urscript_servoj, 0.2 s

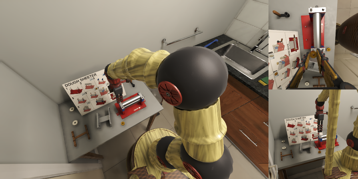R joints -21 -8 35 106 1 47 -81, 444 158 1059, 0 1 -100, -98 -20 -1, 26. Torso joints 252. Base. Camera 43 170 1732, 54 -18 -82, -31 -95 0
servoj([-0.3593, -0.1466, 0.6126, 1.8457, 0.0115, 0.8208, -1.4221])
rq_move(205)
set_torso([0.252])
set_base([0.000, 0.000, 0.0000])

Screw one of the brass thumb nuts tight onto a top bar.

servoj([-0.3596, -0.1438, 0.6187, 1.8489, 0.0046, 0.8097, -1.4171])
rq_move(253)
set_base([0.000, 0.000, -0.0001])
